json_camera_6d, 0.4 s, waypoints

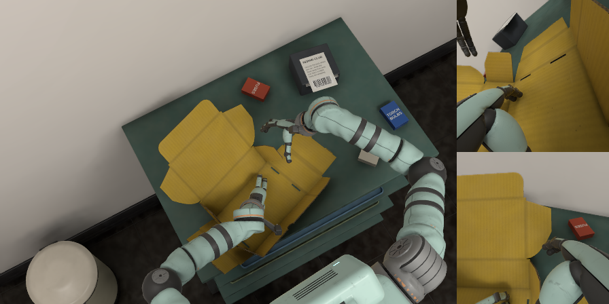R 125 -10 1675, -37 80 47, -43 -60 68, 81, tips 13 -31 89, 18 110 90, 4 111 91. L 88 151 1756, 5 36 93, -16 92 -35, 81, tips 18 32 88, 17 -111 88, 3 -115 87. Base. Camera 2469, -5 -36 -93
{"right": {"position": [0.125, -0.010, 1.675], "rotation": [-0.821, -0.050, -0.569, -0.433, -0.596, 0.677], "gripper": 0.081, "thumb": [0.013, -0.031, 0.089], "index": [0.018, 0.110, 0.090], "middle": [0.004, 0.111, 0.091]}, "left": {"position": [0.088, 0.151, 1.756], "rotation": [0.985, 0.137, -0.103, -0.164, 0.924, -0.346], "gripper": 0.081, "thumb": [0.018, 0.032, 0.088], "index": [0.017, -0.111, 0.088], "middle": [0.003, -0.115, 0.087]}, "base": [0.000, 0.000, 0.000]}

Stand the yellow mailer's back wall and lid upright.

{"right": {"position": [0.124, -0.011, 1.676], "rotation": [-0.822, -0.051, -0.568, -0.432, -0.594, 0.678], "gripper": 0.081, "thumb": [0.013, -0.031, 0.089], "index": [0.018, 0.110, 0.090], "middle": [0.004, 0.111, 0.090]}, "left": {"position": [0.078, 0.138, 1.772], "rotation": [0.919, 0.349, -0.185, -0.392, 0.860, -0.327], "gripper": 0.081, "thumb": [0.007, 0.030, 0.089], "index": [0.019, -0.107, 0.092], "middle": [0.006, -0.102, 0.096]}, "base": [0.000, 0.000, 0.000]}
